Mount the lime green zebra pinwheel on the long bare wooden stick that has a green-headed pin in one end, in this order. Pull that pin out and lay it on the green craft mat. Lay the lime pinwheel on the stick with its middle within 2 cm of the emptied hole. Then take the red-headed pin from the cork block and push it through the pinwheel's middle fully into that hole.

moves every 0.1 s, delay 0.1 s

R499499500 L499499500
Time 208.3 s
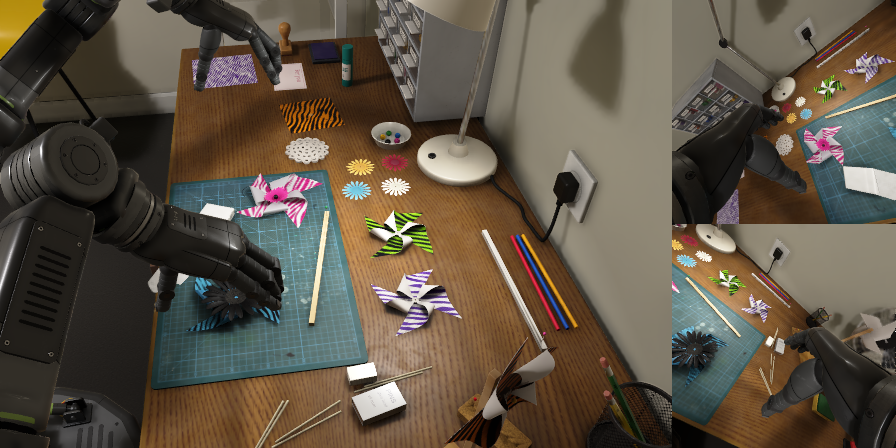C543 R468622358500600500597500523096t515488623i521606624m504606625r487607622l472604602e438600278 L461613460500600500403500477096t515512623i521394624m504394625r487393622l472396602e387601504

Rt507504501i500503499m500501500
Rt537527501i501509496m500509499r500504499
Rt558557487i503525486m500522495r499513495l497504497
Rt549581466i505530479m500538483r497528485l494509493
Rt509586453i504527478m500535479r496530480l490516486
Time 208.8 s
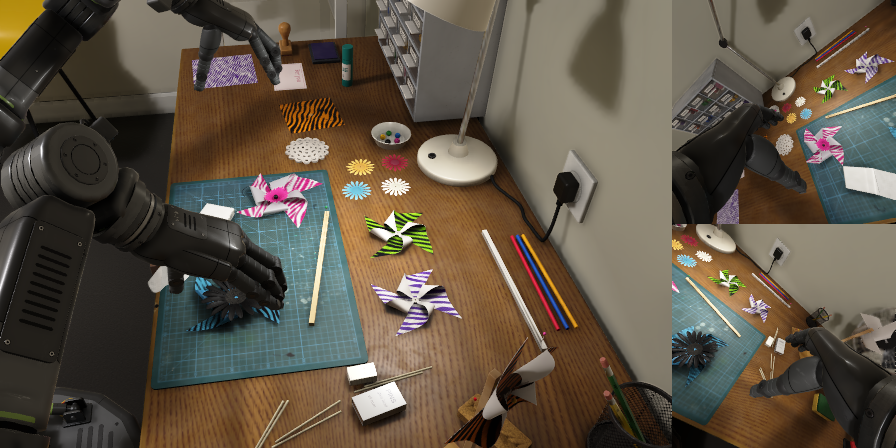C543 R468622358500600500597500523088t553513623i522615620m504617624r487612620l471605602e438600278 L461613460500600500403500477096t515512623i521394624m504394625r487393622l472396602e387601504

Rt486560464r496521484l491516485
Rt481531481i501505495l495508492
Rt488510495i501502497m501500500r499502498l498502497
Rt493498505i502494505m501470520r501488510l499498501
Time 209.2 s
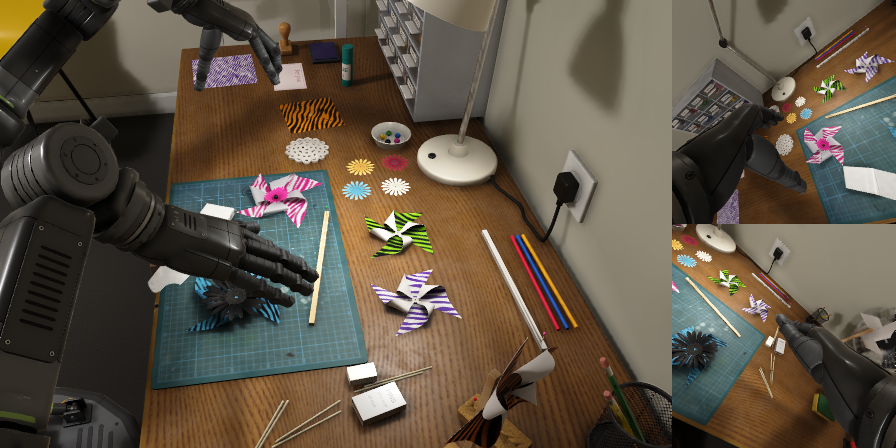C543 R468622358500600500597500523031t564599576i526639603m504652604r483642600l462619590e438600278 L461613460500600500403500477096t515512623i521394624m504394625r487393622l472396602e387601504

Rt491489513i502484512m501415515r504440521l502474513
Rt485482516i503482513m501395472r507402491l511434504
Rt479482512i502481510m501426443r506415449l516424471
Rt482490505i501489504r504459440l511452450
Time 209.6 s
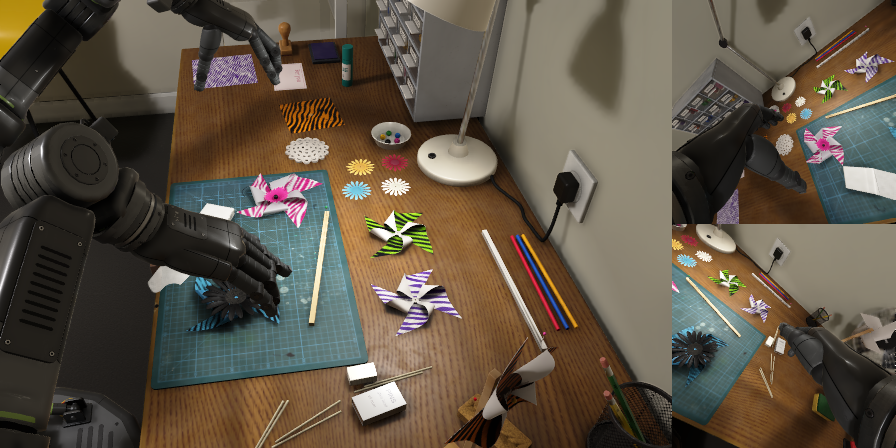C543 R468622358500600500597500523000t550591589i528621617m505565616r486578619l467585606e438600278 L461613460500600500403500477096t515512623i521394624m504394625r487393622l472396602e387601504

Rt490494503i500494501l507486463
Rt497497501i500497500m500500493l502501484
Rt500497501i500501499m500501495l501500497
Rr500501499l501500498 Lm500502500
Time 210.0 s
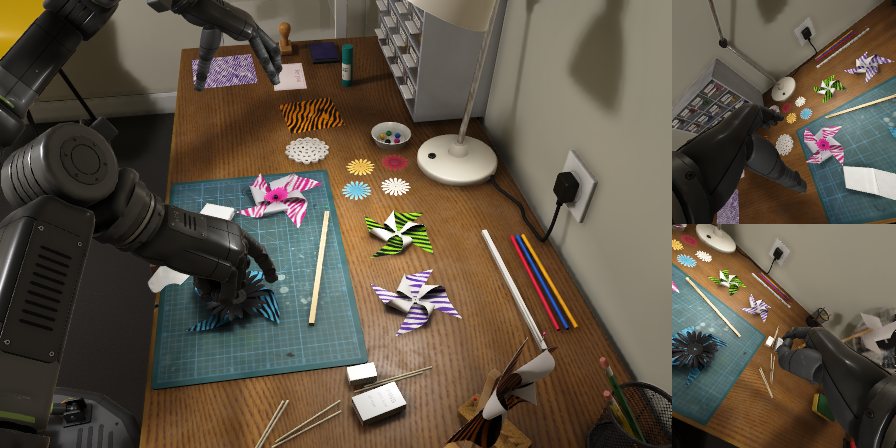C543 R468622358500600500597500523000t533580594i529608622m506539568r490537560l478537557e438600278 L461613460500600500403500477096t515512623i521394624m504394625r487393622l472396602e387601504

Rl500501498 Li498500500m500519499r500511501l500502501
Rl500501499 Li496500500m500544485r500542494l502524507
Rl500500499 Li495500500m502555462r502563467l506554496
Lm502540457r503550448l507560468
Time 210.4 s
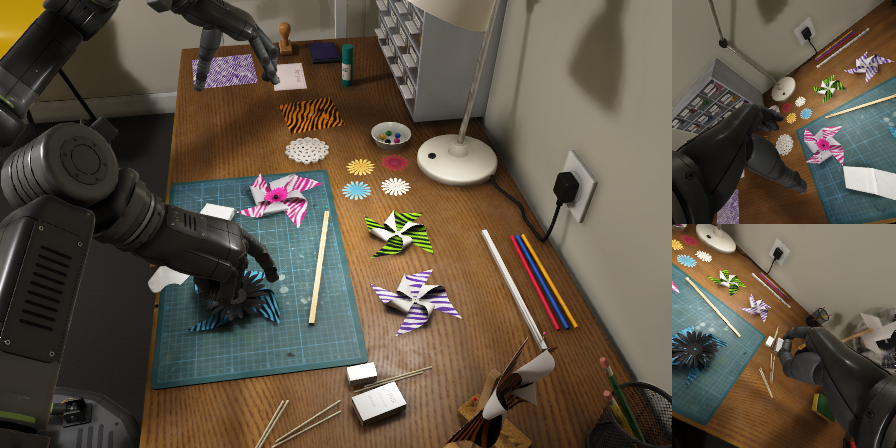C543 R468622358500600500597500523000t533578595i529610621m506540564r490538559l478538555e438600278 L461613460500600500403500477091t515512623i519394624m504417622r487411622l472403606e387601504

Li498500500m502517470l505538455
Ll501511465
Lm500501494l500500486
Li500501500m500500495r500499495l500499494
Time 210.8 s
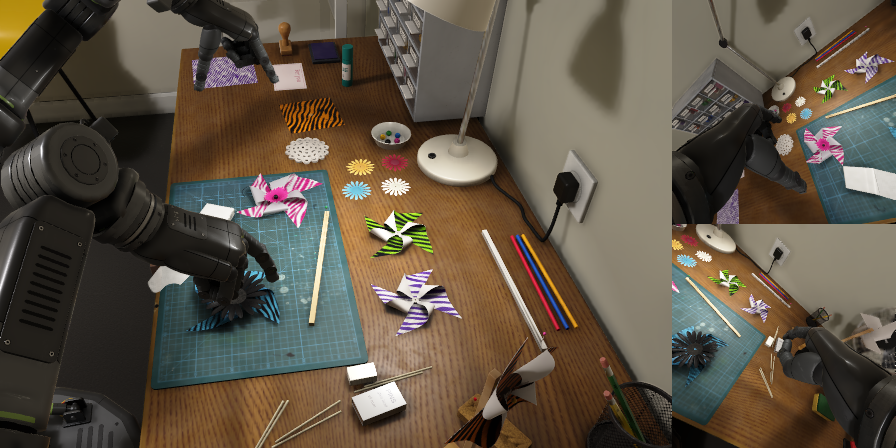C543 R468622358500600500597500523000t533578595i529610621m506540564r490538559l478537554e438600278 L461613460500600500403500477072t515512623i515395624m506457579r490461571l479462566e387601504

R499499500 L500499499t500495501i500504501
R500500501500499500500 L501501499500501500500i500505501
R501502504500498500500 L503504498500503500500t500495501i500509501
R503504507500496500500 L505506497500505499500t500493501
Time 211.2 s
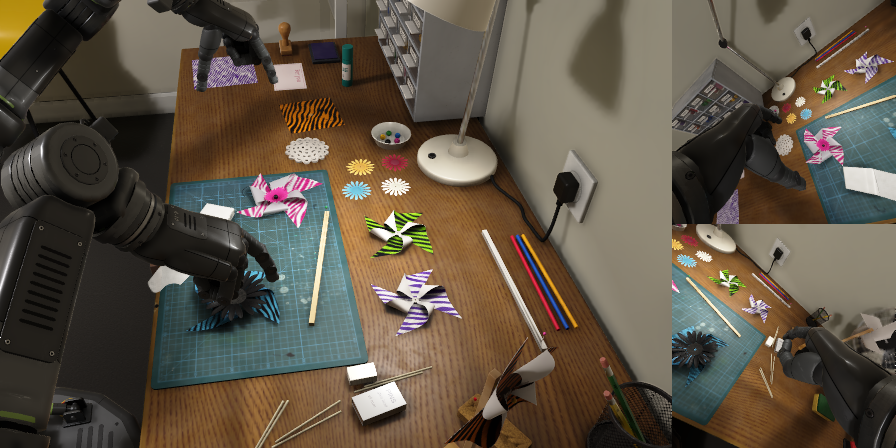C543 R468622358500600500597500523000t533578595i529610621m506540564r490538559l478537554e438600278 L461613460500600500403500478066t515508624i515398625m506457574r490460566l479461560e388601504

R504506511500495500500 L508509496500507499500t500494500i500506500
R505508514500494500500 L510511495500509499500t500495500i500505500
R506510517500492499500 L512513494500510500500t500496500i500505500
R508512519500491499500 L513514494500510499500t500495500i500506500
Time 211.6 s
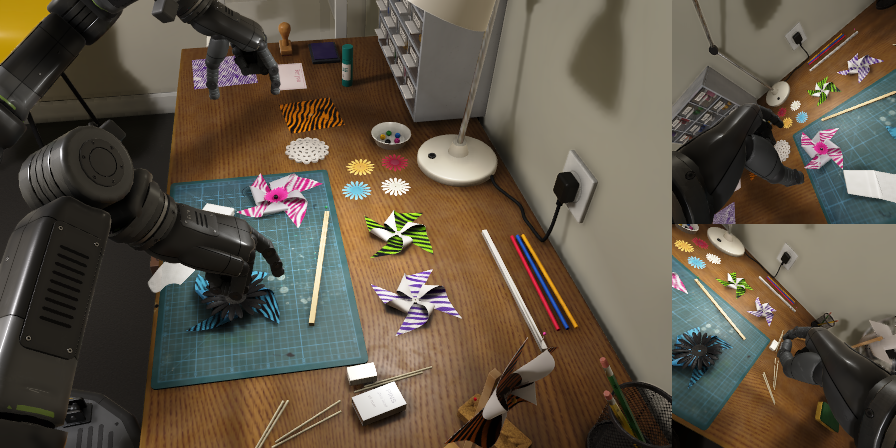C543 R469625362499600500596501529000t533578595i529610621m506540564r490538559l478537554e440601280 L464617458501600500401501486054t515501624i516408625m506457574r490460566l479461560e389603505

R509513520500490500500 L513514493500510499500t500495500i500505500
R509513521500490500500 L512514494499510499500t500496500i500505500
R508513521501491500500 L512513494499510499500t500496500i500506500
R508513520501491500500 L512514494500510499500t500496500
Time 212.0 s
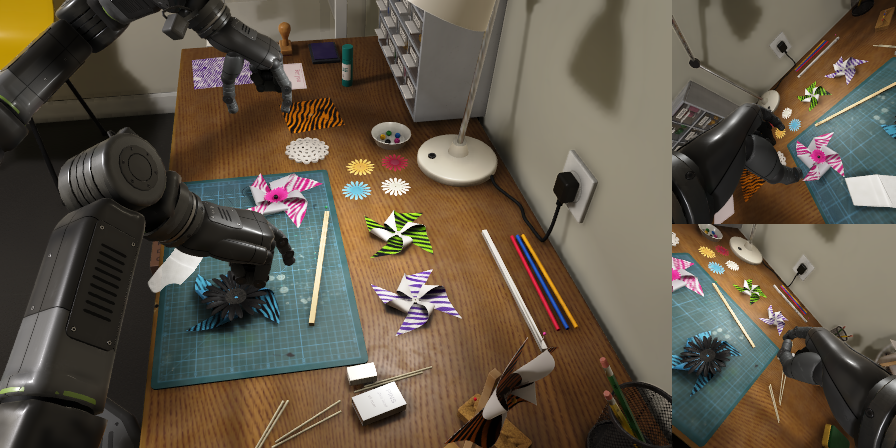C543 R473630370500600499591501541000t533578595i529610621m506540564r490538559l478537554e444604284 L470623456501600500400501500045t515496624i516415625m506457574r490460566l479461560e391607505

R508513520501491500500 L512513493500510499500t500496500i500505500
R508513520500490499500 L512514493500510499500t499496500i499505500
R509513521500490499500 L512514494500510499500t499496500i499505500
R509513520500490500500 L512514494500510499500t500496500i500505500
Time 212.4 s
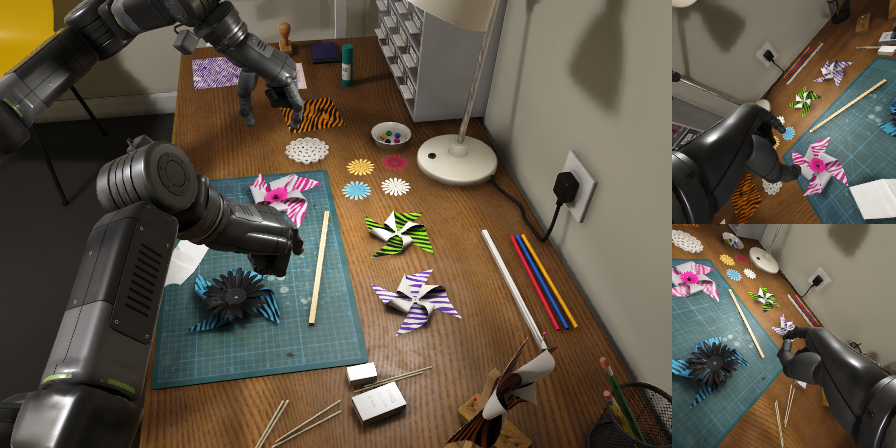C543 R476636379500600500585500553000t533578595i529610621m506540564r490538559l478537554e448607289 L475628454502600499401502514038t515491624i515421625m506457574r490460566l479461560e394611504

R509513520501490500500e509506513 L513513494500510499500t500496500i500505500e508506496
R508513520501490500500 L513513494500510499500t500496500i500505500
R508512520501491499500 L512513494500509499500t500496500i500505500
R508513521500491499500 L512514493499510499500t500495500i500505500
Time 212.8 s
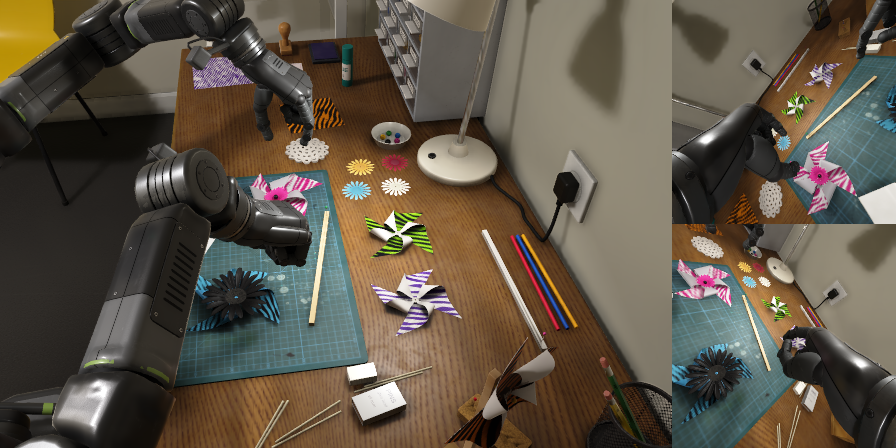C543 R480641387500600500577500564000t533578595i529610621m506540564r490538559l478537554e451609294 L481634452503600499404503528030t515486624i515427625m506457574r490460566l479461560e397614503

R509513521500490499500 L513514493499510499500t500495500i500505500
R509513521500490500500 L513514494500510499500t500495500i500505500
R509513520500490500500 L512514494500510499500t500495500i500505500
R508513520501491500500 L512513494500510499500t500495500i500505500
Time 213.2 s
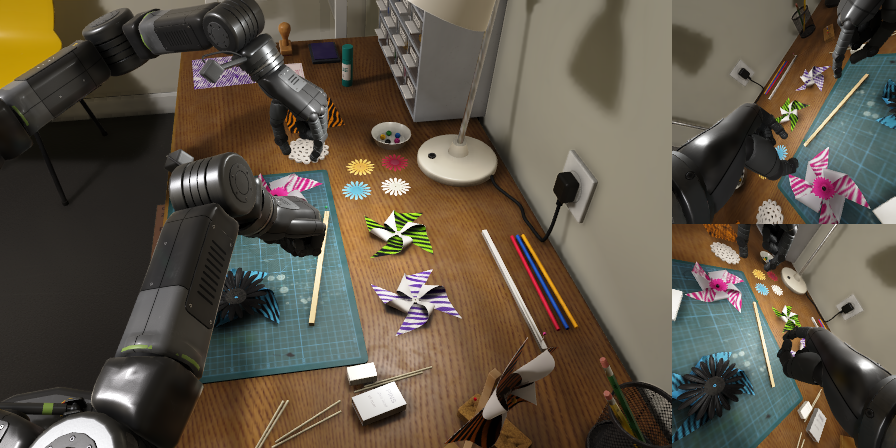C543 R484647396500600500568500573000t533578595i529610621m506540564r490538559l478537554e455613301 L486640450503600498409504540021t515481625i515433626m506457574r490460566l479461560e401617502

R508512519501491500500 L512513494500510499500t500495500i500505500
R507510517501492500500 L512513493500509499500t500495500i500506500
R506508514500493499500 L511512494500509499500t500495500i500506500
R504507512500494499500 L509510495500508500500t500495500i501505500
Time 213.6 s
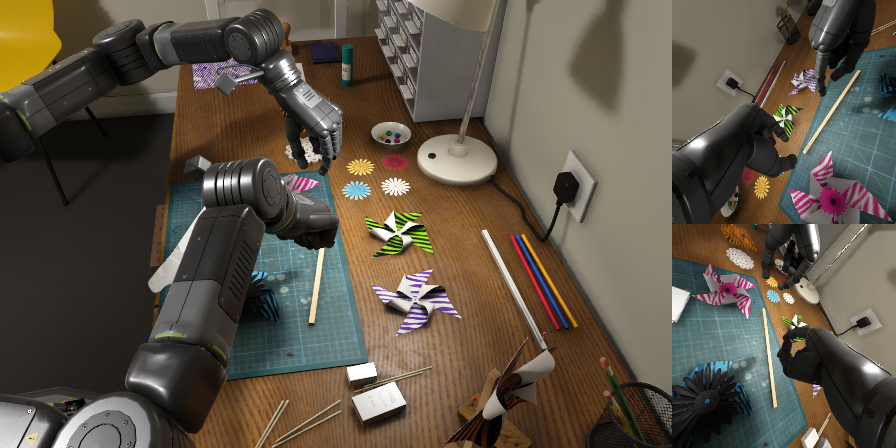C543 R487652404500600500558500581000t533578595i529610621m506540564r490538559l478537554e458616307 L491646447504600498415505552012t515475625i515439626m506457574r490460566l479461560e405621499

R503505508 L506507496500506500500t500494500
R502502505500498500500 L504504497t500495500
R500500502 L502502498500502499500t500494500
R499500500500499500500 Lt500494500
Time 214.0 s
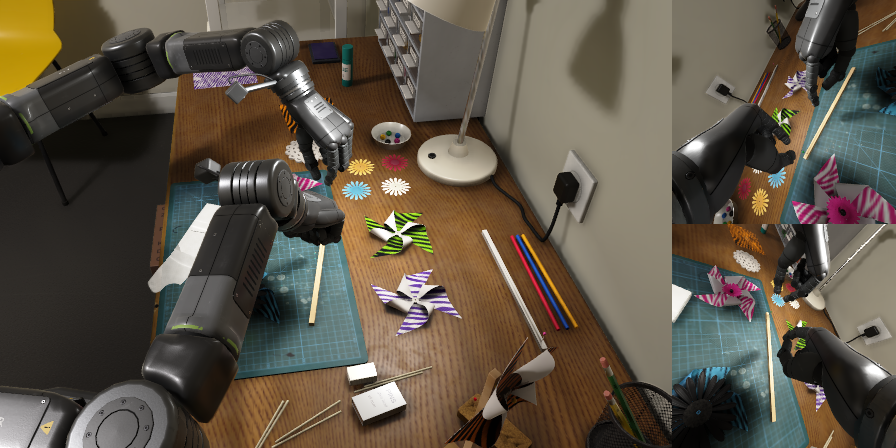C543 R489655408500600500554500584000t533578595i529610621m506540564r490538559l478537554e459618311 L495650446504600497420505559003t515468625i516444626m506457574r490460566l479461560e408624497

Lt500497499i500503499
R500499499 Lt501493498i501507498m500500498r500500498l500499498
Lt500499500i500499500m500499500r499500500l500499500
Li499497501m500500501r500500501
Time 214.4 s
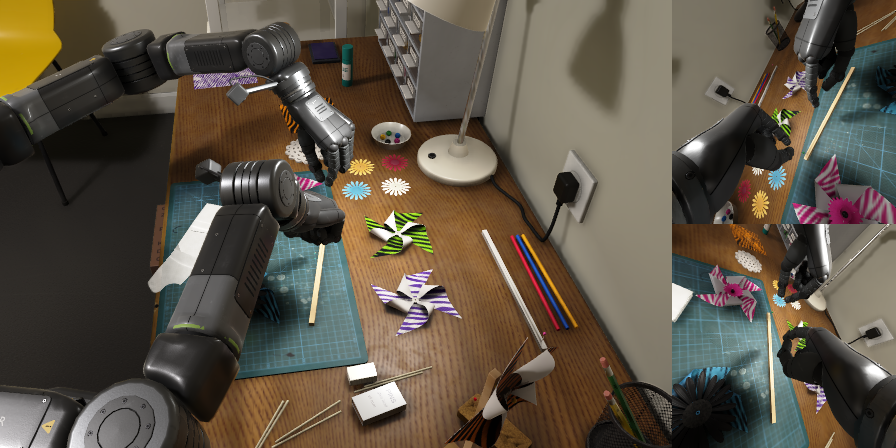C543 R489655408500600500553500585000t533578595i529610621m506540564r490538559l478537554e459618311 L495650446505600497420505560000t516462624i517447625m506457574r490460566l478461559e408624497

Lm500500501r500500501
R498498499 L498498499
L498497499
hold
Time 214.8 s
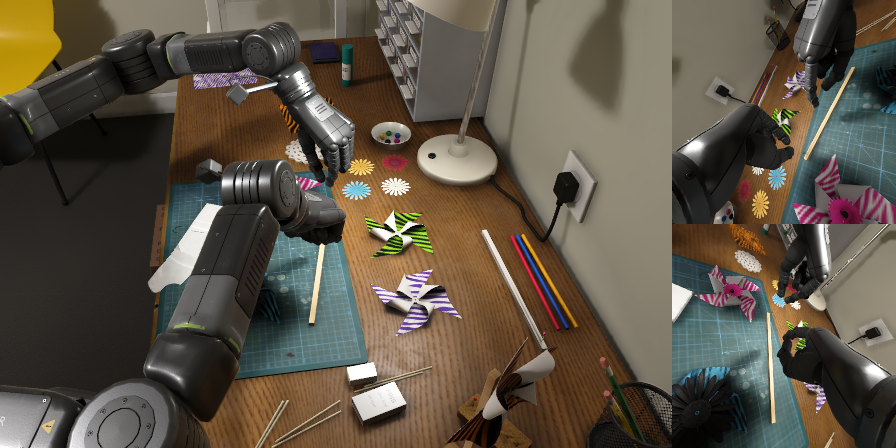C543 R489655408500600500553500585000t533578595i529610621m506540564r490538559l478537554e459618311 L495650446505600497420505560000t515463624i516444626m506456574r490460566l478460560e408624497

R499498499
hold
hold
Lt500507500m500504501
Lm500500506
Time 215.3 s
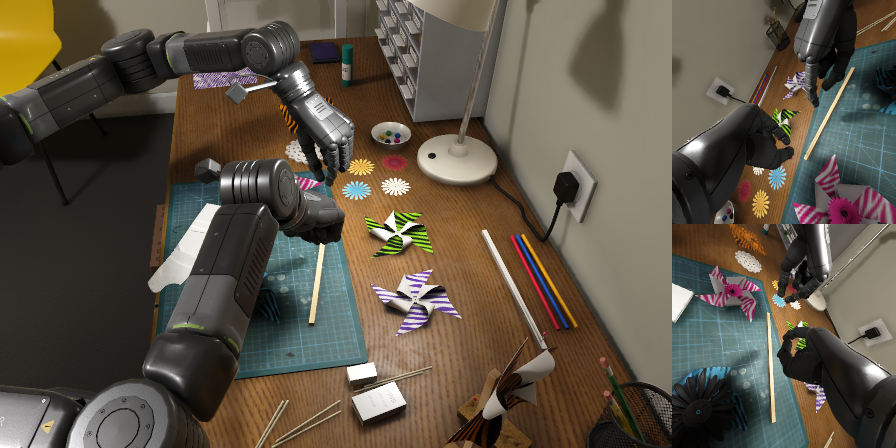C543 R488655408500600500553500585000t533578595i529610621m506540564r490538559l478537554e459618311 L495650446505600497420505560000t515463624i516444626m506457574r490460566l478460560e408624497

Lm499498508
Lm499497508
Lm499496508
Lm500496508
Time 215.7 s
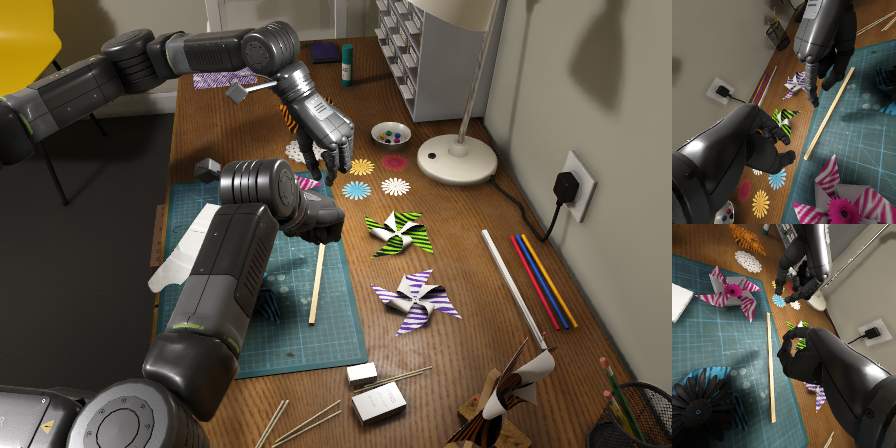C543 R488655408500600500553500585000t533578595i529610621m506540564r490538559l478537554e459618311 L495650446505600497420505560005t515469624i516444626m505456583r490460566l478460560e408624497

Lm500495508
Lm500495507
Lm500497506
Lm500498505
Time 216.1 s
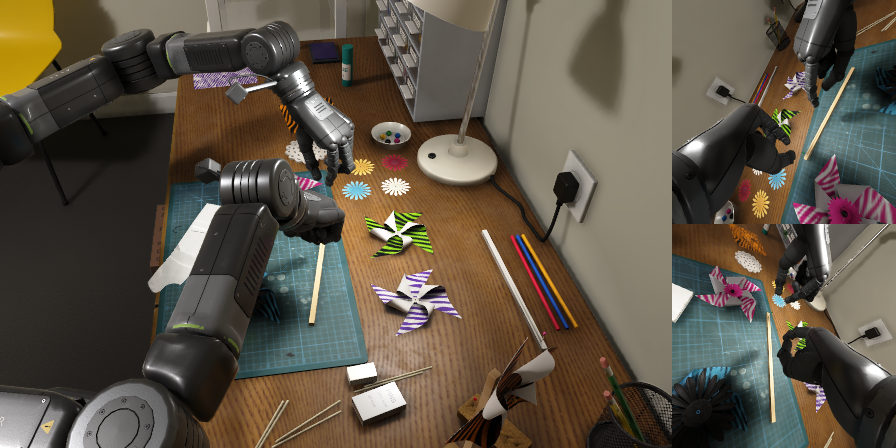C543 R489655408500600500553500585000t533578595i529610621m506540564r490538559l478537554e459618311 L495650446505600497420505560007t515469624i516444626m505450593r490460566l478460560e408624497

Lm500499504
Lm500499504
Lm500500504
R499502500 L499502499m500499504
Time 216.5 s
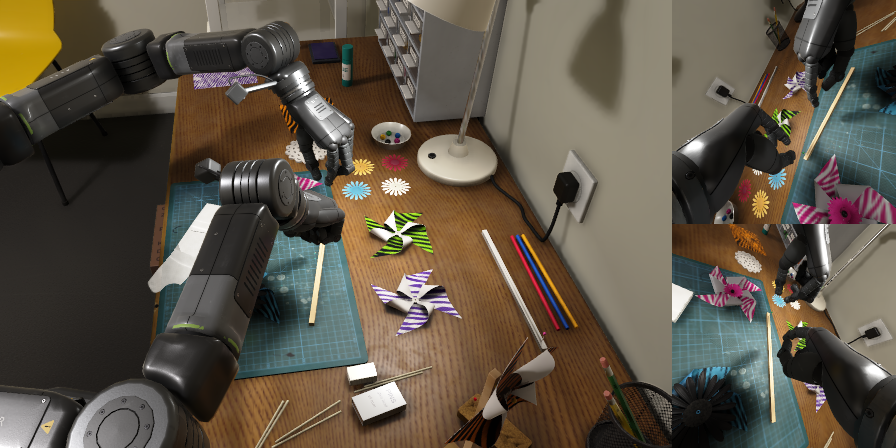C543 R488655408500600500553500585000t533578595i529610621m506540564r490538559l478537554e459618311 L495650446505600497420505560008t515469624i516445626m505449598r490460566l478460560e408624497

R499507500 L499507499m500499504
R498514500 L498514499m500499504e499505501
R499519499 L498519500m500499504e498507502
R498520499 L498520500m500499504
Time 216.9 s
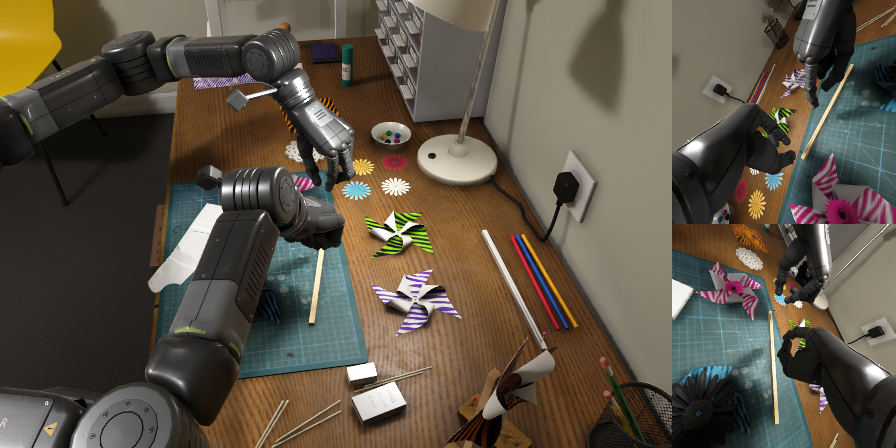C543 R488659408500600499553500585000t533578595i529610621m506540564r490538559l478537554e459620311 L495654446505600497420505560008t515469624i516445626m505448604r490460566l478460560e407625497

R499518499 L499518500m500499504
R499512500 L499511499m500499504
L499505499m500499504
Lm500498504
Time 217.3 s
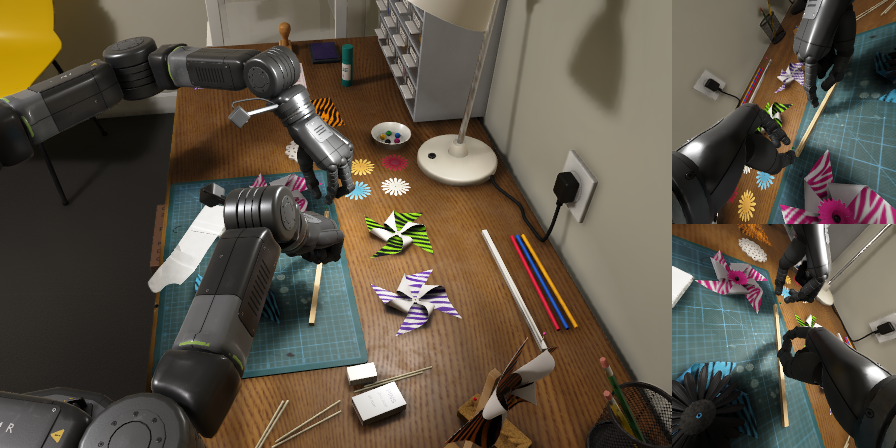C543 R488665408500600500553500585000t533578595i529610621m506540564r490538559l478537554e459623310 L495660446505600497420505560009t515469624i516444626m505446609r490460566l478460560e406628498

R499499499 Lm500498504
Lm500498504
Lm499498504
Lm499498504
Lm500497504
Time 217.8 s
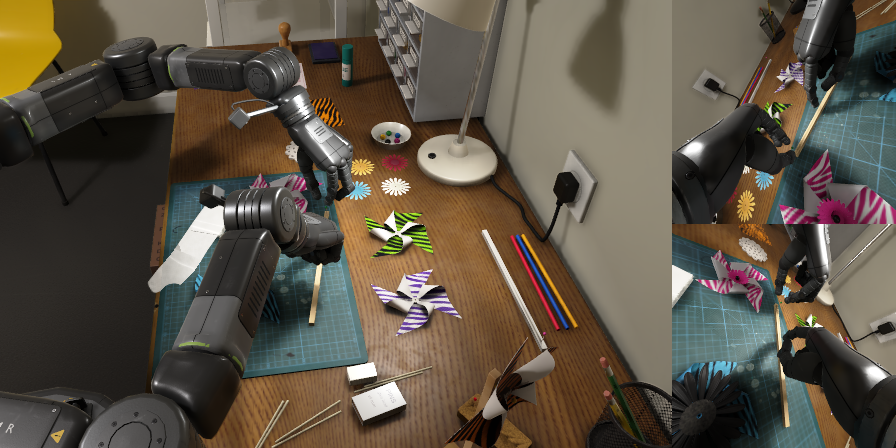C543 R488665408500600500553500585000t533578595i529610621m506540564r490538559l478537554e459623310 L495660446505600497420505560011t515469624i516444626m504444616r490460566l478460560e406628498

Lm500497504
L499499499m500498502
R499502500 L500503497m500498502
R499504500 L502507496m500498502
R499507500 L502510496
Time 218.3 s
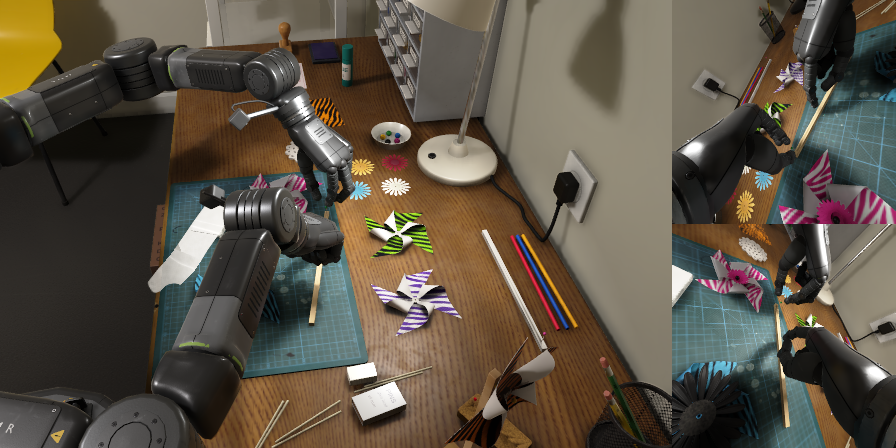C543 R488666408500600500553500585000t533578595i529610621m506540564r490538559l478537554e459623310 L495661445505600497420505560013t515469624i516444626m504440620r490460566l478460560e406628498

R499506500 L500510498m500498502
R499506500 L498509499
R499504500 L497507501m500498502
R499503499 L496504502
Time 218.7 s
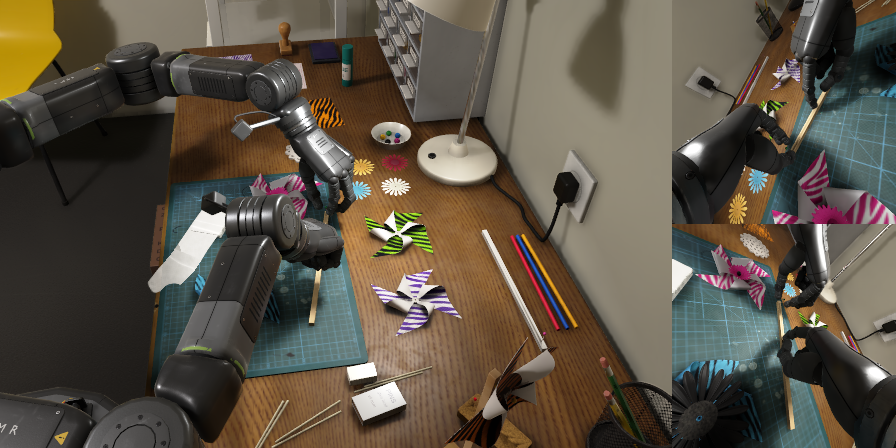C543 R488669408500600499553500585000t533578595i529610621m506540564r490538559l478537554e459625310 L495665445505600497420505560014t515469624i516444626m504438623r490460566l478460560e407630498

R499502499 L496502502m500498501
L497500501m500498501
hold
Ri500499501 Lm500499501
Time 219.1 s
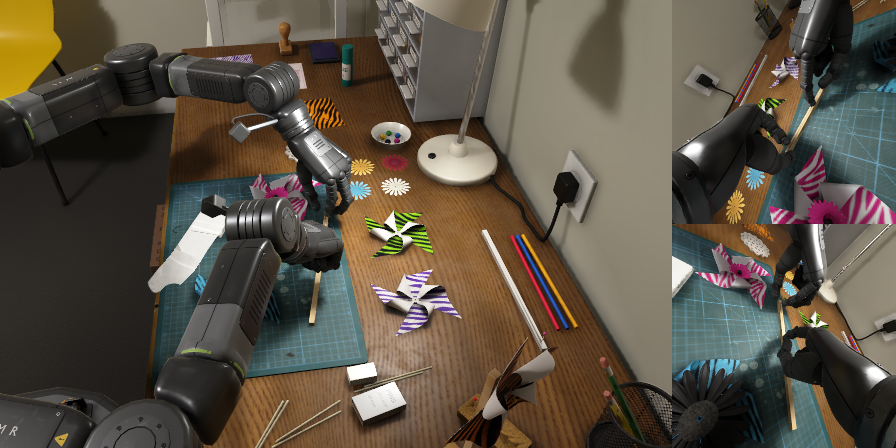C543 R488669408500600500553500585000t533578595i529610621m506540564r490538559l478537554e459625310 L494667446505600497420505560015t515470624i516444626m504436624r490460566l478460560e406631499

R499500499500500500500
hold
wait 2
Ri500498501 Lt499493500m500503500
hold
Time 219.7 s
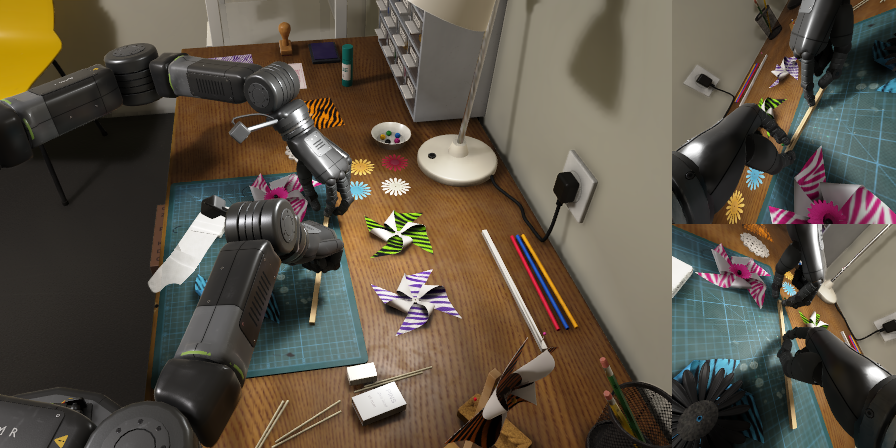C543 R488670408500600500553499585000t533578595i529611621m506540564r490538559l478537554e459626310 L494667446505600497420505560015t515470624i516444626m504435625r490460566l478460560e406631499

Lt500492499m500503500
Lt502490498m500503500
Lm500503500
Lm500503500
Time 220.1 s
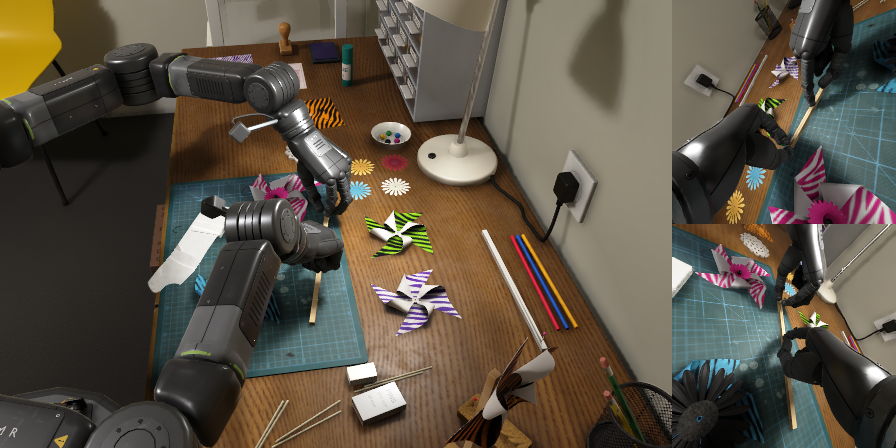C543 R488670408500600501553499585000t533578595i529611621m506540564r490538559l478537554e459626310 L494667446505600497420505560004t515460624i516444626m504438625r490460566l478460560e406631499

Lm500504500
Lm500504499
Ri500499500 L499499500m500505499
Lm500505498
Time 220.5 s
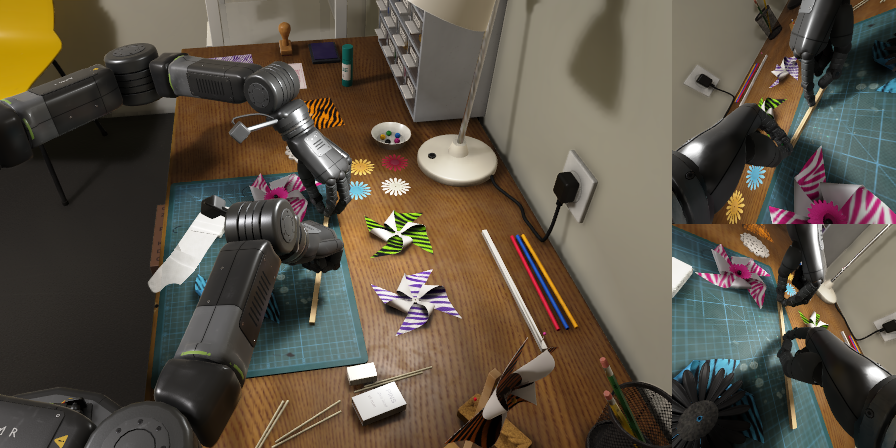C543 R488670408500600501553499585000t533578595i529611621m506540564r490538559l478537554e459626310 L494667446505600497420505560000t516457623i516444626m504442625r490460566l478460560e406631499

Ri500498500 Lm500505498
R499500500i500497501
hold
hold
R501500498 L501499498
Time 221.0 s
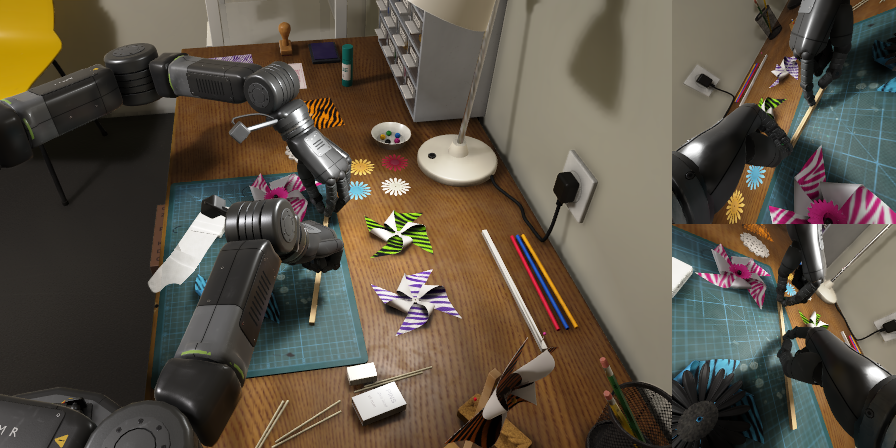C543 R488670408500600500553499585000t533578595i529610621m506540564r490538559l478537554e459626310 L494667446505600497420505560000t516457623i516444626m504447624r490460566l478460560e406631499

R504500497i499497501 L503499497
R506500495i499497501 L506499495
R507500495 L507498495
R506500495 L506498496
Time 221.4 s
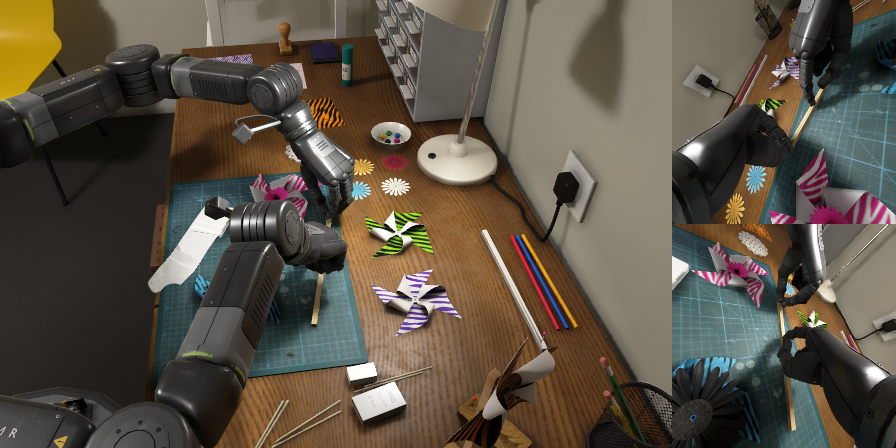C543 R490670407500600501553499585000t533578595i529610621m506540564r490538559l478537554e459626309 L496667445504600497420505560000t516456623i516444626m504447624r490460566l478460560e407631498

R505500496 L505498496500500500500
R503500497
Lt500498499
Lt500497499m501502500
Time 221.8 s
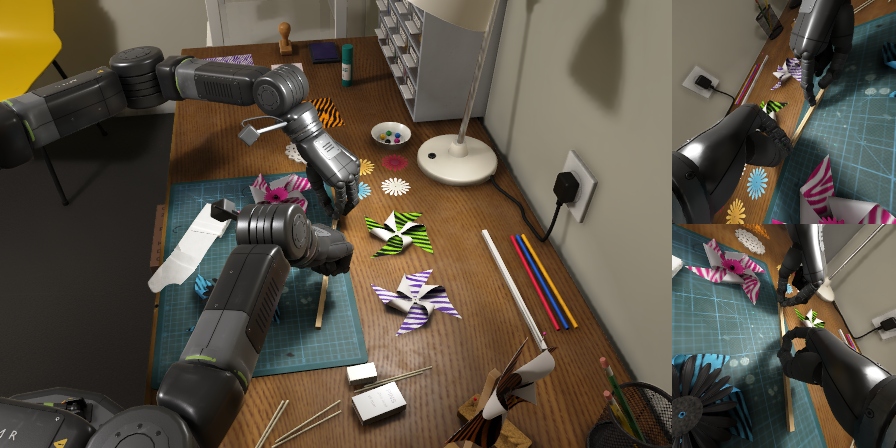C543 R492669406500600501553499585000t533578595i529609621m506540564r490538559l478537554e459626309 L498667444504600497420505560000t516456623i516444626m504447624r490460566l478460560e409631496

Lt499497498
Lm501503500
R500501498i500499501 Lm500504499
R500502499 Lm500505498
R500503499 Lt499496500m500504498
R499504499 Lt500494499m500502498
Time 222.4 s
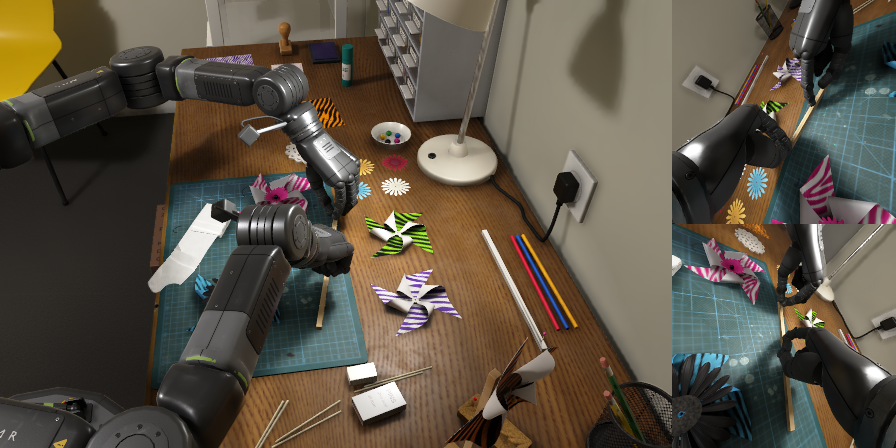C543 R492670406500600501553499585000t533578595i529610622m506540564r490538559l478537554e459626309 L498667444504600497420505560000t516455622i516444626m504448624r490460566l478460560e409631496

R499505499
Ri499499500
hold
Ri499497501
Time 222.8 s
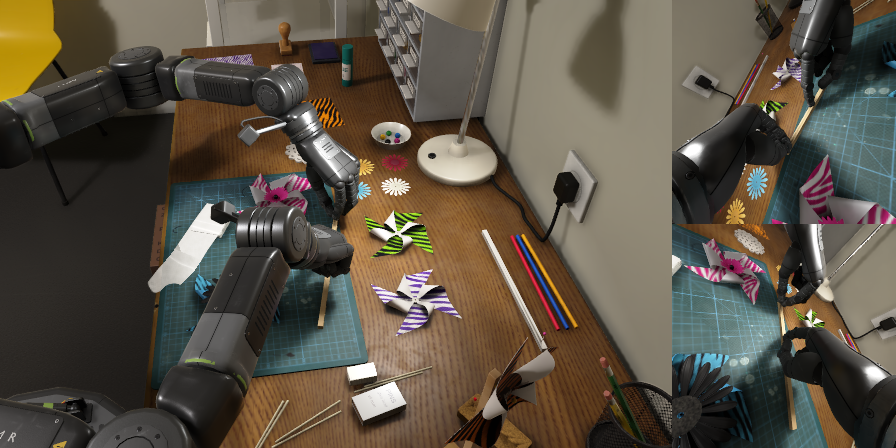C543 R492670406501600502553498585000t533578595i529611621m506540564r490538559l478537554e459627309 L498667444504600497420505560000t516453622i516444626m504448624r490460566l478460560e409631496

Ri499496501
hold
L499498500497500496500
Ri500495502 L499497500494500492500
L498496501492500490500
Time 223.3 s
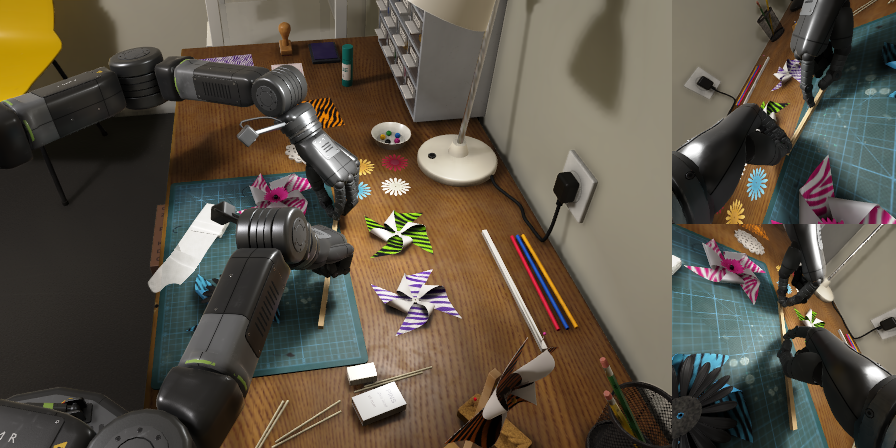C543 R492670406501600502553498585000t533578595i529612620m506540564r490538559l478537554e459627308 L498667444507600495420509560000t516453622i516444626m504448624r490460566l478460560e408632497

L498495500492500491500e487507511
L499492500495500494500
Ri500494503 L499489499498500497500
L499486499
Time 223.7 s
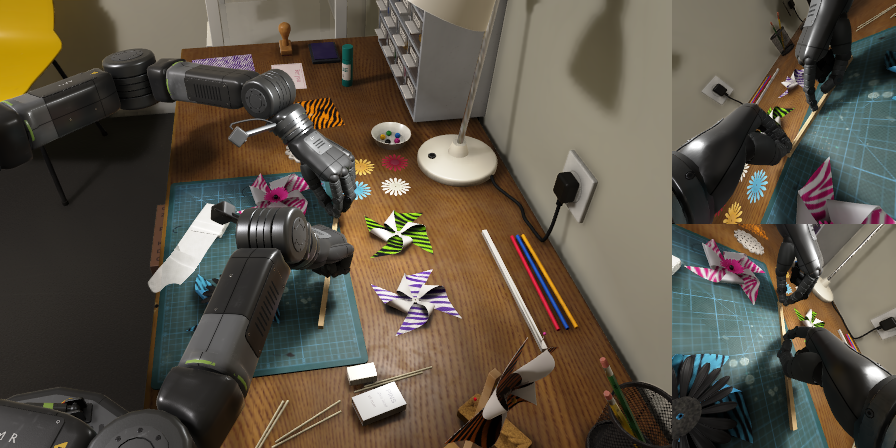C543 R492670406501600502553498585000t533578595i529611621m506540564r490538559l478537554e459627308 L498665444518598487422522559000t517452622i516444626m504448624r490460566l478460560e403635501

L499488500
L500488500
Ri499495502 L500489499
L499493499
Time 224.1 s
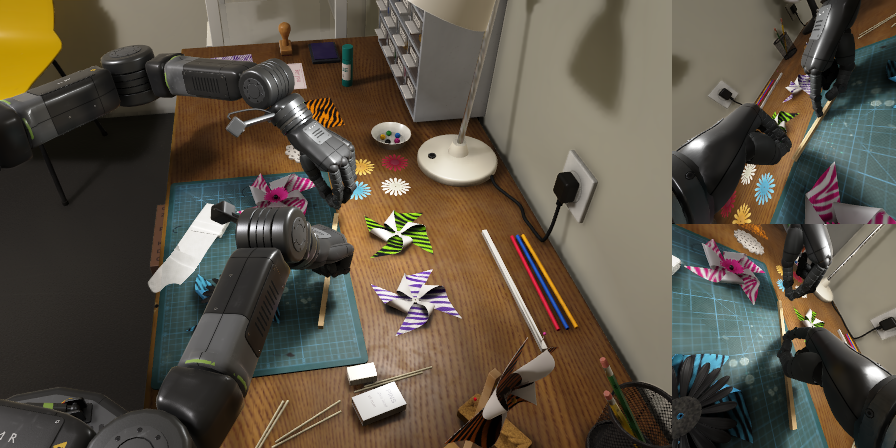C543 R492670406501600502553498585000t533578595i529611621m506540564r490538559l478537554e459627308 L498660444518597487422523559000t517451622i516444626m504448623r490460566l478460560e403633501

Ri499494502
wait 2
Ri500494502
R499503498 L499498499
R499500498 L498493499
R499496498i500493502 L497488498501499500500
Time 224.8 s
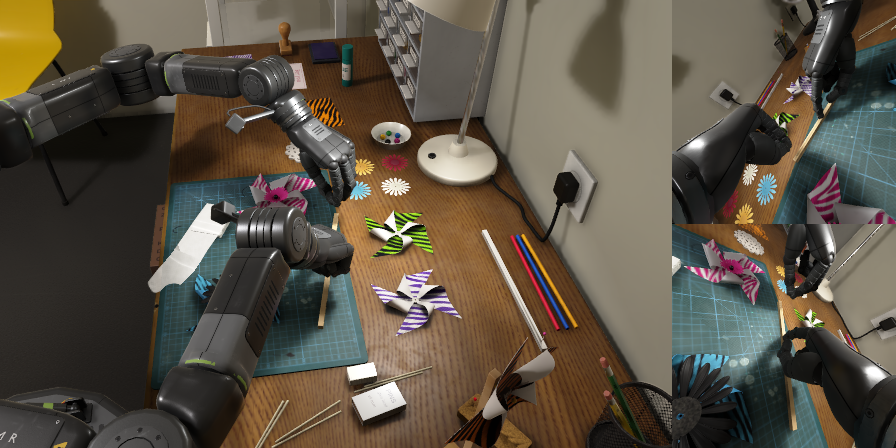C543 R492670406501600502553498585000t533578595i529611621m506540564r490538559l478537554e459627308 L498659444518597487422522559000t517451622i516444626m504448623r490460566l478460560e404632501

R499488499 L493488496503496499500
R500480498 L488493493506493499500
R502474497i500501500 L482498490510490500500
R505474494i500505499 L478500487512487500500
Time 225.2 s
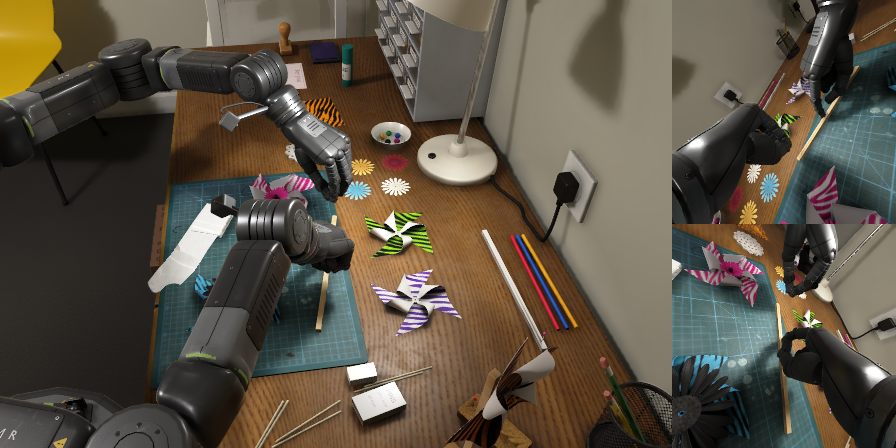C543 R492666406500600500553500585000t533578595i529604623m506540564r490538559l478537554e459625309 L496656443519598491420521556000t517451622i516444626m504448623r490460566l478460560e403630502

R507480492498501498500i500505498 L476502485514486499500
R509486490496503496500e499487501 L476503485514485499500e507484493
R511489490494504494500 L477503485513485499500e512484488
R513490488493505492500 L476502485513485499500
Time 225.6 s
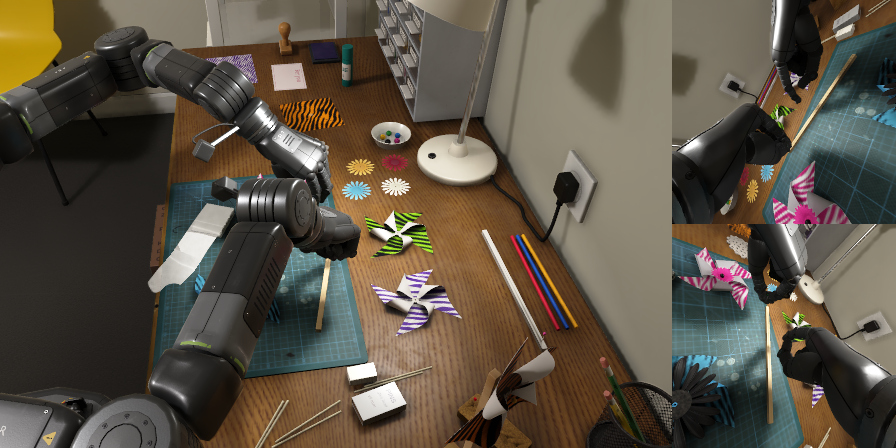C543 R495658403503600498554501584000t533578595i529609621m506540564r490538559l478537554e459620309 L487657438519597512411512543000t517451622i516444626m504448623r490460566l478460560e403624501

R516491486492506491500 L476503485513485499500
R518492483491506490500 L476503486513486500500
R520492482491506490500 L477503486513486500500
R520492481491506490500 L477503486514485499500
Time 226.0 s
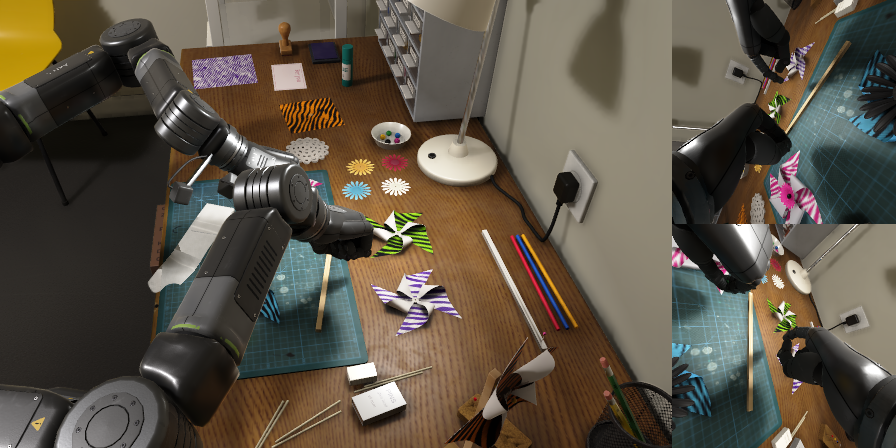C543 R502655398514598487561502580000t533578595i529610621m506540564r490538559l478537554e458615310 L478658433516593532404507526000t517451622i516444626m504448623r490460566l478460560e410618494

R520492481492506491500 L478503486514485499500e525486465
R520492481492506491500 L479503487514485500500e523481462
R520492482491506491500 L483503489513486500500e519477460
R520492482491506490500 L485504491513487499500e516478460
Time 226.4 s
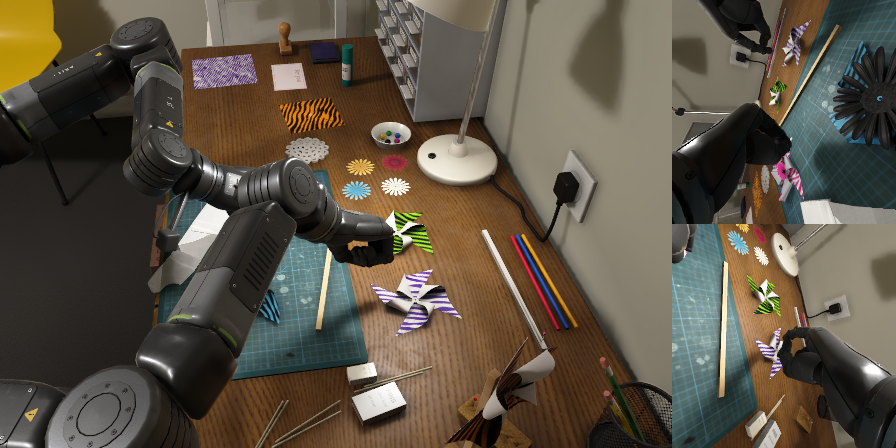C543 R511652390524594475567503574000t533578595i529610621m506540564r490538559l478537554e457612310 L469660428508586551400505507000t517451622i516444626m504448623r490460566l478460560e419612482

R520491482491506490500 L487507493509491499500e510482470
R520492482491506490500 L488510494e505486479
R519492484492505491500 L491513496e501488489
R517493486493505492500 L494515498e501492491
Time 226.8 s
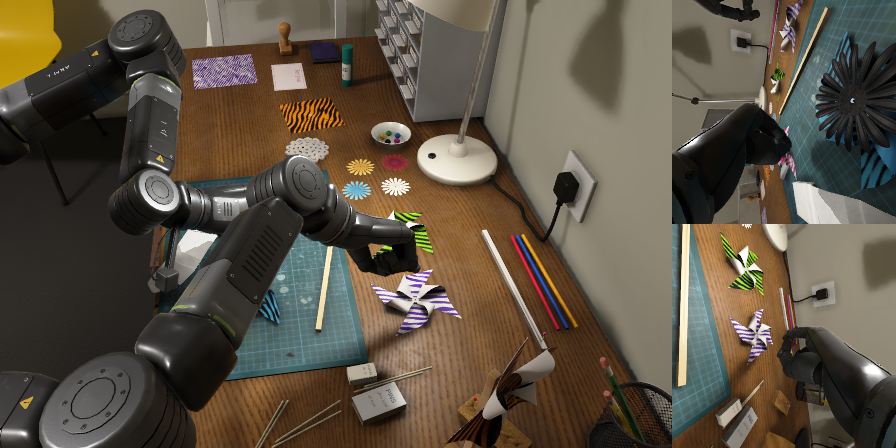C543 R520649382534586461573502568000t533578595i529610621m506540564r490538559l478537554e457609311 L464662425501578562400506495000t517451622i516444626m504448623r490460566l478460560e424604469

R512494489494504494500 L497514499e501495493
R507497493496502496500 L498513500e501496493
R504497497 L499507501
hold
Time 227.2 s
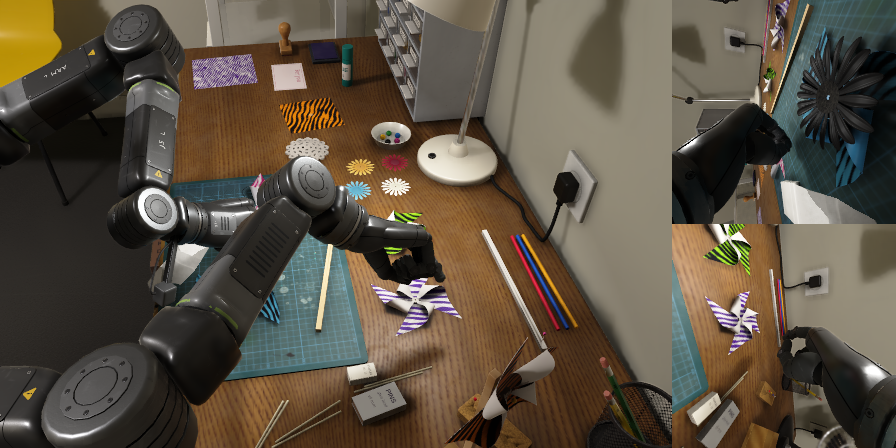C543 R526647378539579453577500564000t533578595i529610621m506540564r490538559l478537554e457608312 L463668425501578562400506495000t517451622i516444626m504448623r490460566l478460560e424601466

hold
L500499500
hold
hold
